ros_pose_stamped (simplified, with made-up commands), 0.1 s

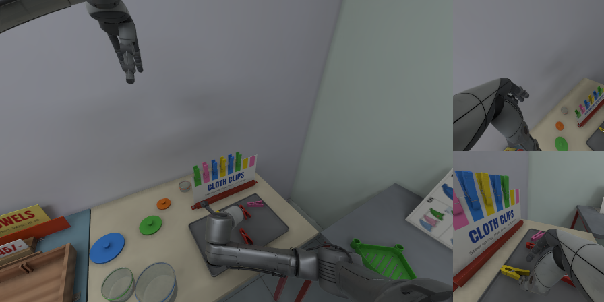R 628 -192 60, 51 15 -85, 28 -96 0, 19, tips 15 26 134, 17 76 135, 7 47 80, -11 44 71. L 676 21 638, 0 0 -100, -100 0 0, 104, tips 9 10 133, 25 -112 135, 7 -113 135, -11 -113 131. Base. Camera 140 -30 736, 79 -27 -56, -32 -95 0
right_pose: {position: {x: 0.6280, y: -0.1919, z: 0.0604}, orientation: {x: -0.951, y: -0.135, z: -0.275, w: 0.039}}
right_gripper: {position: 0.0193}
right_thumb: {thumb_x: 0.0146, thumb_y: 0.0260, thumb_z: 0.1337}
right_index: {index_x: 0.0168, index_y: 0.0758, index_z: 0.1351}
right_middle: {middle_x: 0.0071, middle_y: 0.0474, middle_z: 0.0796}
right_ring: {ring_x: -0.0110, ring_y: 0.0437, ring_z: 0.0710}
left_pose: {position: {x: 0.6762, y: 0.0207, z: 0.6383}, orientation: {x: 0.707, y: -0.707, z: -0.001, w: 0.000}}
left_gripper: {position: 0.1037}
left_thumb: {thumb_x: 0.0088, thumb_y: 0.0099, thumb_z: 0.1331}
left_index: {index_x: 0.0249, index_y: -0.1124, index_z: 0.1348}
left_middle: {middle_x: 0.0065, middle_y: -0.1126, middle_z: 0.1353}
left_ring: {ring_x: -0.0113, ring_y: -0.1132, ring_z: 0.1313}
base: {forward: 0.0000, left: 0.0000, turn_left: 0.000}

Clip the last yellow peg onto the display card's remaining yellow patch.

right_pose: {position: {x: 0.6300, y: -0.1926, z: 0.0594}, orientation: {x: -0.951, y: -0.135, z: -0.275, w: 0.039}}
right_gripper: {position: 0.0195}
right_thumb: {thumb_x: 0.0144, thumb_y: 0.0261, thumb_z: 0.1337}
right_index: {index_x: 0.0167, index_y: 0.0755, index_z: 0.1351}
right_middle: {middle_x: 0.0071, middle_y: 0.0474, middle_z: 0.0798}
right_ring: {ring_x: -0.0110, ring_y: 0.0437, ring_z: 0.0711}
left_pose: {position: {x: 0.6761, y: 0.0206, z: 0.6382}, orientation: {x: 0.707, y: -0.707, z: -0.001, w: 0.000}}
base: {forward: 0.0002, left: 0.0000, turn_left: 0.000}
